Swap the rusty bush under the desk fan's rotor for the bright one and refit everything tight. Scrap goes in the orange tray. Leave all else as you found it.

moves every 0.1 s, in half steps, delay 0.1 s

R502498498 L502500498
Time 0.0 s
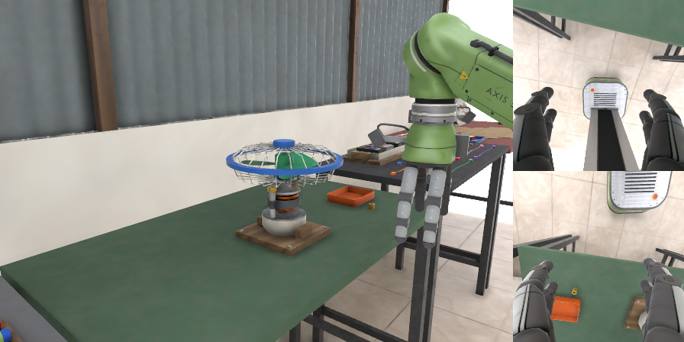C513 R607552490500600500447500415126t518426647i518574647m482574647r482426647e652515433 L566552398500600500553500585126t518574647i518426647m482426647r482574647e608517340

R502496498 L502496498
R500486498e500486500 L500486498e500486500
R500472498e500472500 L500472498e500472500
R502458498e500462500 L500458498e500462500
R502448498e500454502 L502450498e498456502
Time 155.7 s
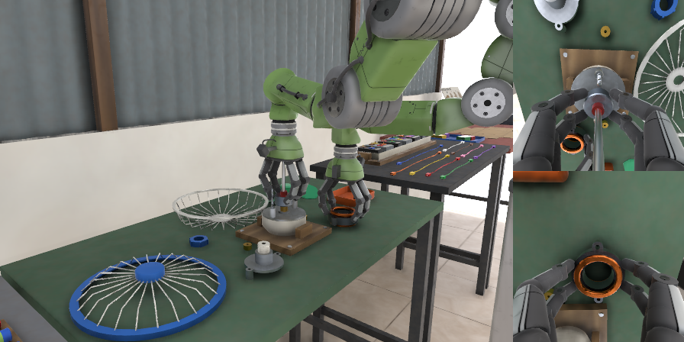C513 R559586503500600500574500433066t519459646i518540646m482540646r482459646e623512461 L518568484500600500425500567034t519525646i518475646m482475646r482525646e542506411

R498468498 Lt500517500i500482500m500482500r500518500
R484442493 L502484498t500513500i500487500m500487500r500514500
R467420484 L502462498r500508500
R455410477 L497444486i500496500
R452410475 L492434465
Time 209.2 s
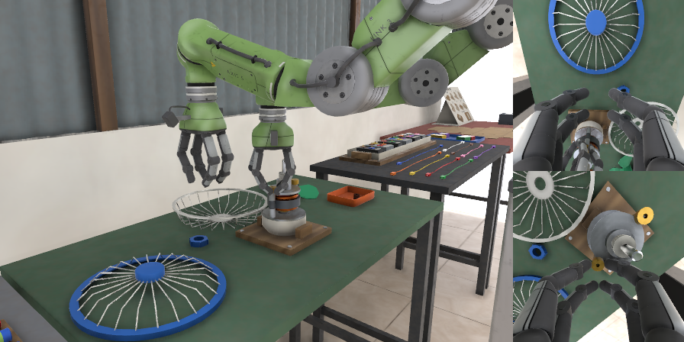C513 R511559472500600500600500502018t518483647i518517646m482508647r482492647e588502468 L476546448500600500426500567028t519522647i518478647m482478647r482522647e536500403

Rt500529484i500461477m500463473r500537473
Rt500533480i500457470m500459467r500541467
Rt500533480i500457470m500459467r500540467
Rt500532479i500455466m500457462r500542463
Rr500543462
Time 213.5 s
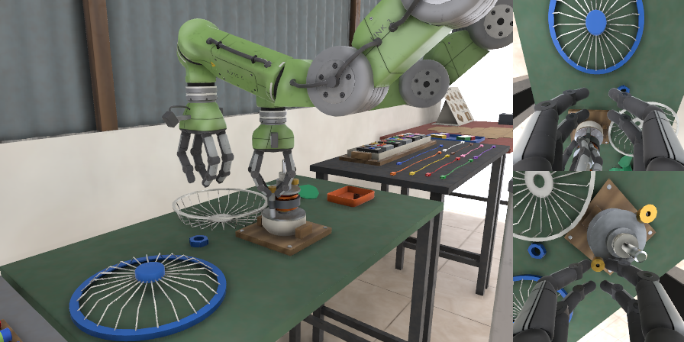C513 R511560471500600500600500502017t518483646i518516646m482509647r482489646e588502468 L476546448500600500426500567028t519522647i518478647m482478647r482522647e536500403

Rm500496500r500504500
Rr500505500
Rr500505500
Rt500514495i500482493m500480489r500519490
Rt500527486i500463479m500462472r500536474
Rt500536476i500453464m500453455r500545457
R502500500500502500500t500535477i500455465m500454457r500544459
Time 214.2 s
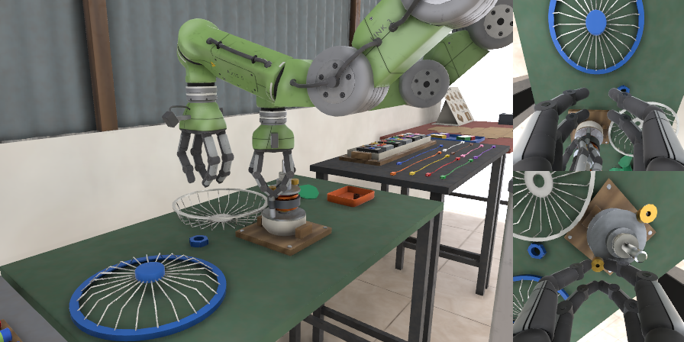C513 R511560471500600500600500502013t519485646i518514645m482504646r482495646e588503468 L476546448500600500426500567028t519522647i518478647m482478647r482522647e536500403

R500500500500516500500t500535477i500454465m500453457r500545460
R498500500500530500500
R498500500500536500500
R498500500500538500500
R498500500500538500500
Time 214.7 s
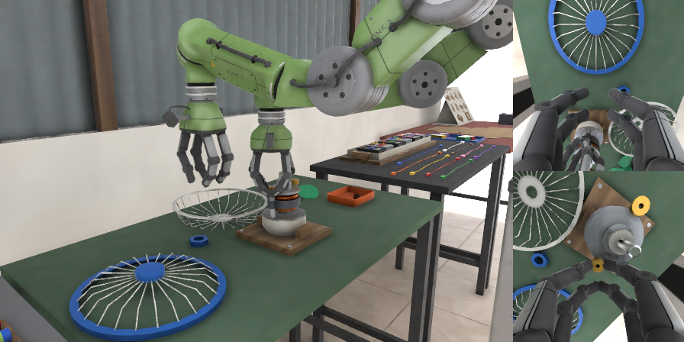C513 R510560471500600500599500484011t518486645i518513645m482504646r482495645e587503468 L476546448500600500426500567028t519522647i518478647m482478647r482522647e536500403

R498500502500538500500
R498500502498538500500
R498500502498538500500
R498500502500540500500
R500498502500540500500
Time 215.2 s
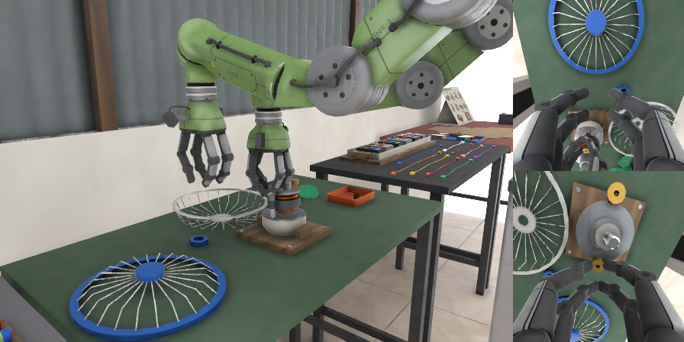C513 R508560472500600499587500451011t518486645i518513645m482504646r482495645e585503468 L476546448500600500426500567028t519522647i518478647m482478647r482522647e536500403

R500498502500538500500
R500500504500538500500
R500498504500538500500
R500498504500538500500
R500500504500538500500
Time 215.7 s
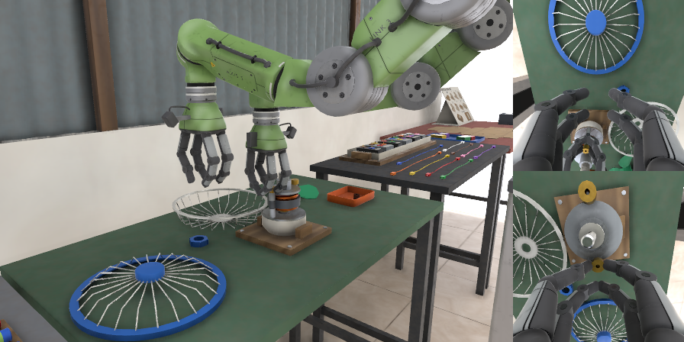C513 R507560473500600500565500424011t518486645i518513645m482504646r482495645e584504469 L476546448500600500426500567028t519522647i518478647m482478647r482522647e536500403

R502500504500538500500
R502498504500538500500
R502498504500540500500t501527485i500463477m500461471r500536473
R502500504500540500500t501510496i500486494m500485492r500514493
R504500504500536500500t501500500i500500501m500500501r500500501
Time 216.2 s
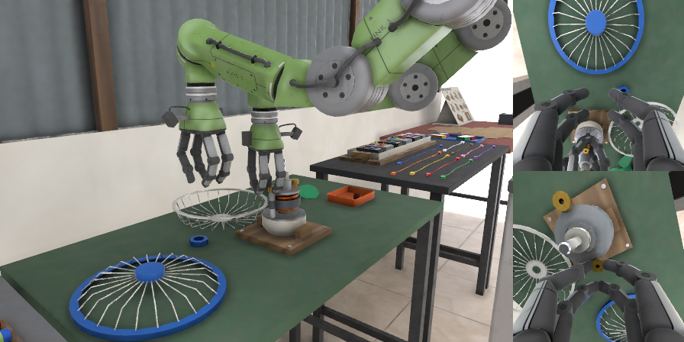C513 R506560474500600500535500406011t516486645i518513645m482504646r482495645e583504469 L476546448500600500426500567028t519522647i518478647m482478647r482522647e536500403

R506500504500524500500t501499500i500501500m500501500r500499500
Rt501498499m500501499r500499499
Rt501498500i500502499m500501499r500499499
Rt501494501i500505500m500506500r500494500
Rt502490501i500508500m500513500r500487500
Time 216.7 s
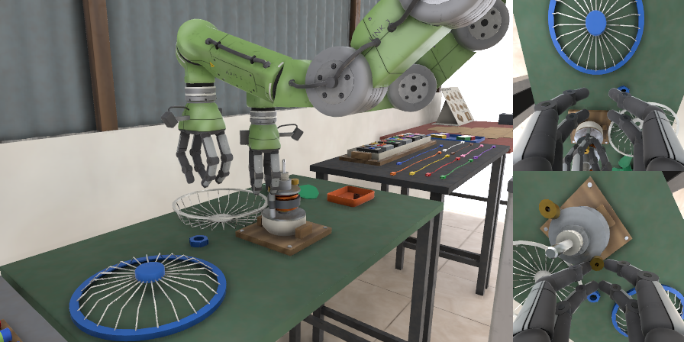C513 R506560475500600500518500402016t516484645i518516645m482507646r482492646e583504469 L475546448500600500426500567028t519522647i518478647m482478647r482522647e536500402

Rt502488501i500506501m500514500
Rt502487502i500502501r500491501
Rt503491502
Rt503493502
R500494500
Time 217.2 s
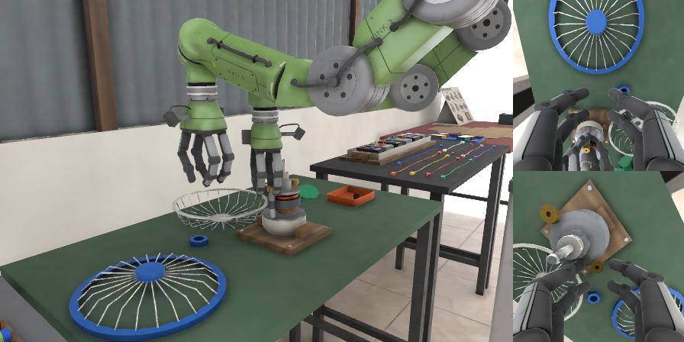C513 R507560475500600500517500402034t519472646i518522646m482521646r482479647e583504469 L476546448500600500426500567028t519522647i518478647m482478647r482522647e536500403

R502474500t501496501
R504448502t499501500
R509424509498496500500t498507500
R519414519498492500500t498509499 L513496509500496500500
R538430536500486500500t499508499 L540488537500484500500
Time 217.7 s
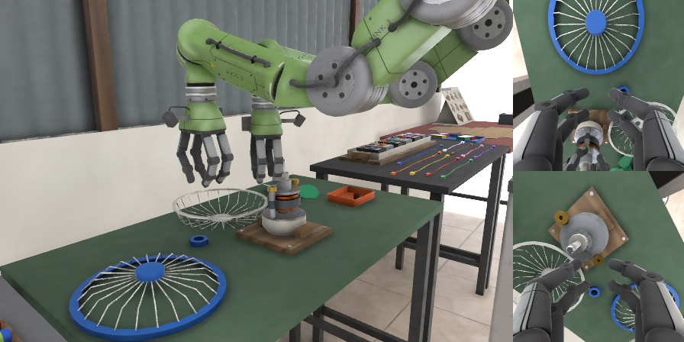C513 R507550476500600500519500402035t519470647i518522646m482522646r482478647e583502470 L476546448500600500426500567028t519522647i518478647m482478647r482522647e536500403

R553456551500480500500 L566484562500472500500
R568480566500474500500t500502500 L578480571500468500500
R577496577500470498500 L577480573500468500500
R579506579502470498500 L575482573500468500500
R577512579502470500500 L573482573500468500500
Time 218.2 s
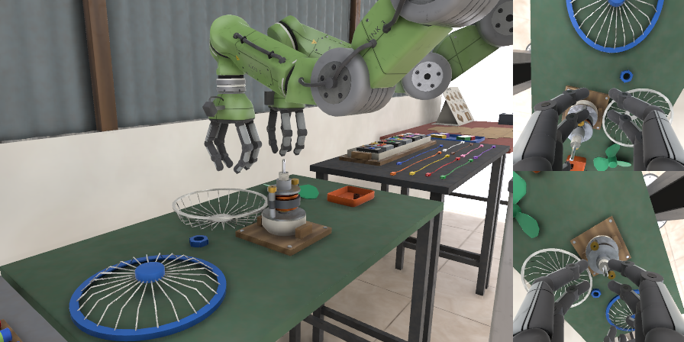C513 R521539490499600499537499407027t518478646i518522646m482522646r482478647e594499472 L491542463500600500412500548028t519522647i518478647m482478647r482522647e538500406

R575516577502470500500 L574482571500468498500
R575518577502470498500 L574484571502468498500
R577520577502470498500 L576492569502468500500
R577518577502470498500 L574498569502470500500
R577518575502470498500 L570506567502470498500
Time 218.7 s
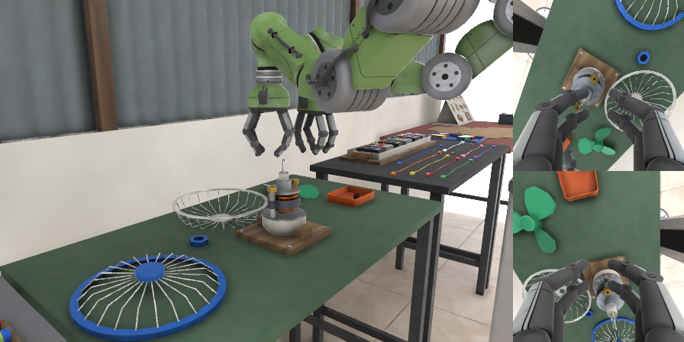C513 R542544512499600499561500421027t518478646i518522646m482522646r482478647e606499472 L511539483499600500402499520028t519522647i518478647m482478647r482522647e539500415

R566516564500474500500 L562520558502472498500
R538510536500484500500 L543546541502480498500e509510523
R513504511502494498500 L527562524502490498500
L509548509502496498500
L500528498
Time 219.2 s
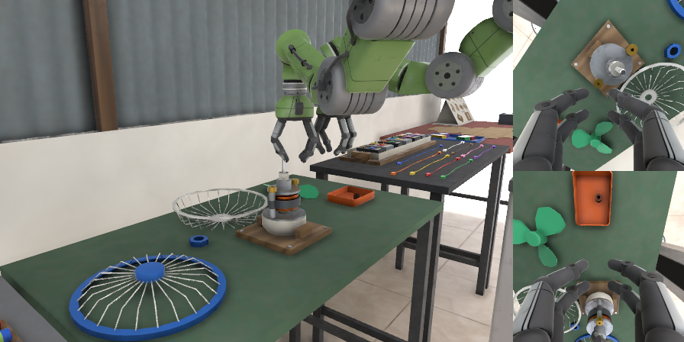C513 R555547525499600499575500434027t518478646i518522646m482522646r482478647e609498472 L526548497500600499400500499028t519522647i518478647m482478647r482522647e542502424

L498514496502500500500
L500508496
R500498498
hold
hold
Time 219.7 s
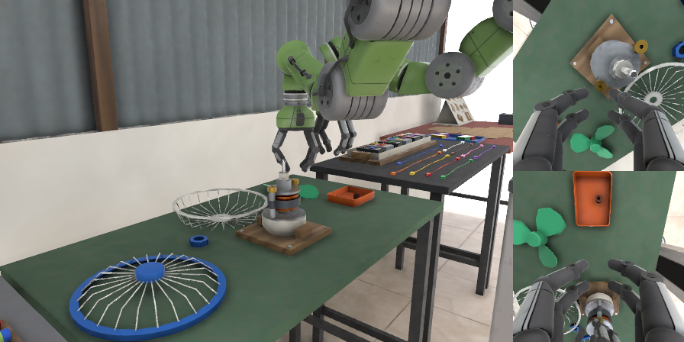C513 R555547525500600499575500433027t518478646i518522646m482522646r482478647e609498472 L526552497500600500400500498028t519522647i518478647m482478647r482522647e542504423

hold
hold
R500498496 L498498496
R498498496 L498498494
R498498496
hold
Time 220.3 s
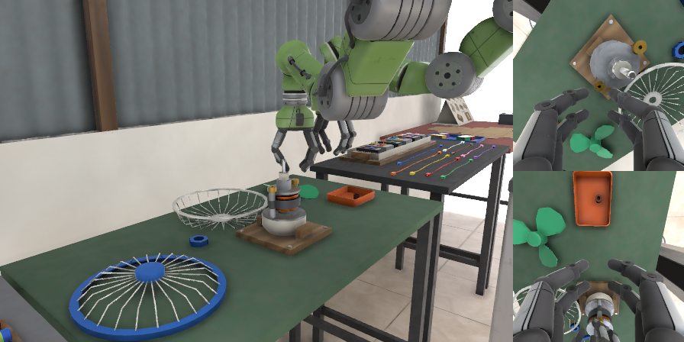C513 R555547525500600500575500433027t518478646i518522646m482522646r482478647e609498472 L525552497500600500400500498028t519522647i518478647m482478647r482522647e542504423

L500500498
hold
L500504498
L500520498
L500534496
L500530496
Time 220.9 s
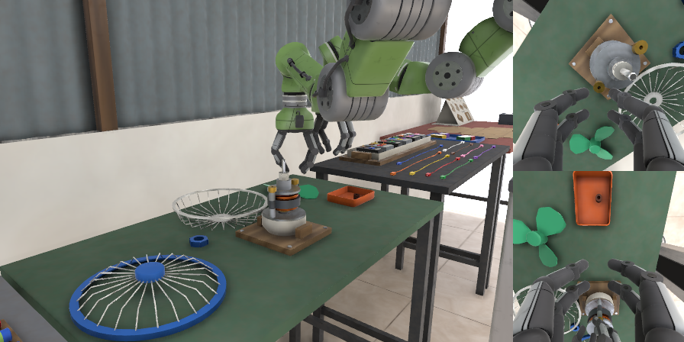C513 R554547525500600499575500433027t518478646i518522646m482522646r482478647e609498472 L525554497500600500400500498028t519522647i518478647m482478647r482522647e542505423

L500516498t500497500i500504500m500504500r500497500
L500508498t500495500i500505500m500506500r500495500
L500504498t500495500i500505500m500506500
L500502498t500495500i500505500m500506500r500495500
Lt500495500i500505500m500506500r500495500
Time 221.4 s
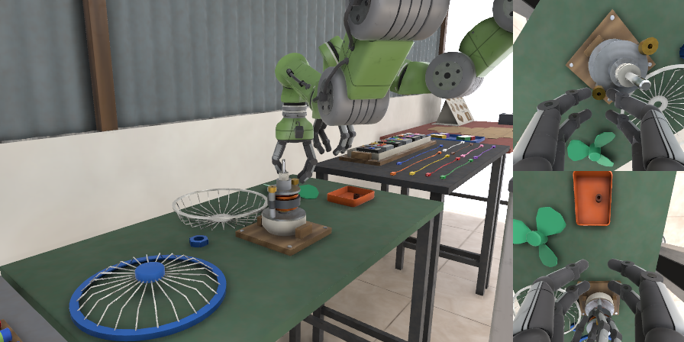C513 R554547525500600499575500433027t518478646i518522646m482522646r482478647e609498472 L525559497500600500400500498019t519518647i518482647m482483647r482518647e542506422

Lt499500500i500501500m500506500r500495500
Lm500506499r500495500
Lt500501499i500500499m500506499r500495500
Lm500506499r500495500
Lm500504500r500495500
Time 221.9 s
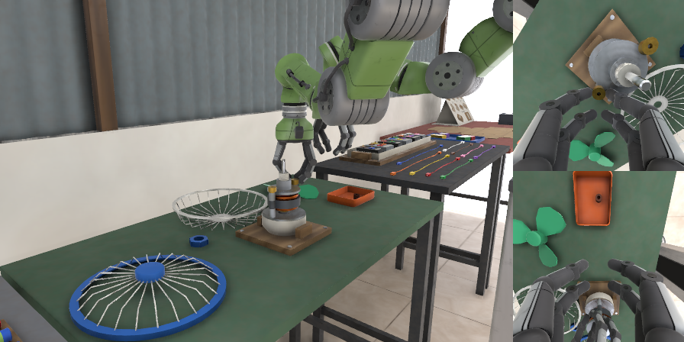C513 R554547524500600499575500433027t518478646i518522646m482522646r482478647e609498472 L525559497500600500400500498018t518517647i518483647m482492647r482511647e542506422

Lr500495500
Lt500492497i500512496m500510495r500489495
Lt500478489i500532483m500530480r500470480
Lt500467480i500546467m500543462r500457463
Lt500465477i500548462m500545458r500455459
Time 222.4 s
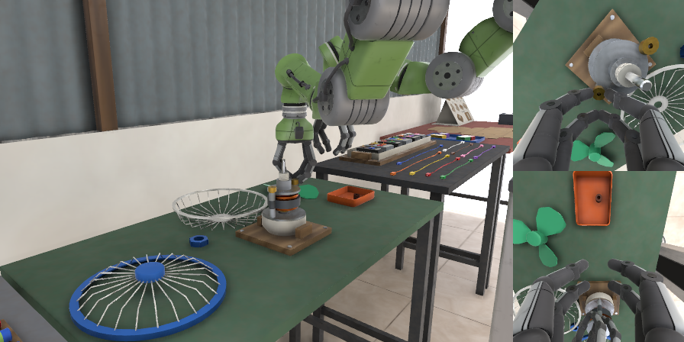C513 R554547525500600499575500433027t518478646i518522646m482522646r482478647e609498472 L525560497500600500400500498013t518515645i518486646m482496645r482506645e542506422

Lt500466478i500547463m500545459r500456460
Lm500544460r500456461
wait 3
L500494500
hold
hold
L504494498500514500500
L506494498500530500500
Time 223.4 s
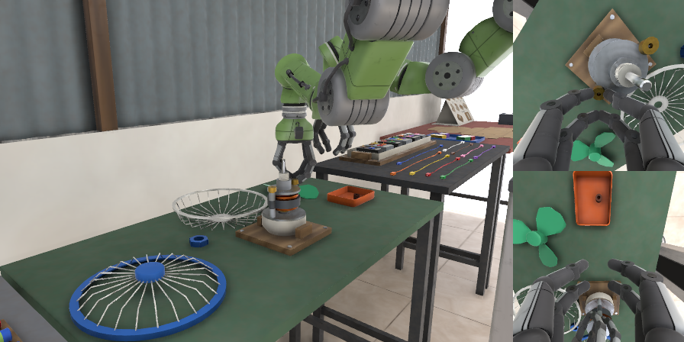C513 R554547525500600499575500433027t518478646i518522646m482522646r482478647e609498472 L525560497500600500400500499012t518514645i518486645m482496645r482505645e542506422

L506496498500536502500
L506496498500536502500
L506494496500536500500
L506494496500538500500
L506496496500538500500
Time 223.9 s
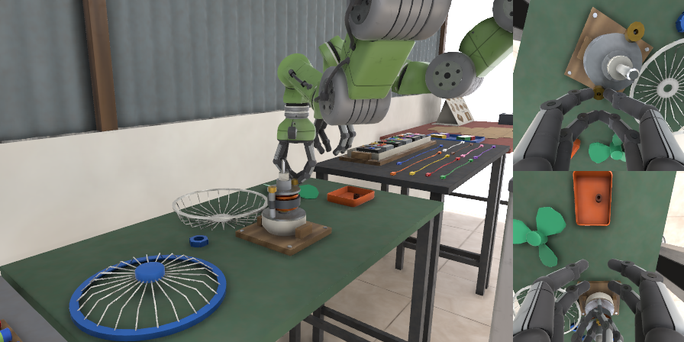C513 R554547524500600499575500433027t518478646i518522646m482522646r482478647e609498472 L527559496500600500404500529012t519514645i518486645m482496645r482505645e542506421

L506496496500538500500
L504494496500536500500
L504494494500536502500
L504496494500536502500
L504496494498538500500
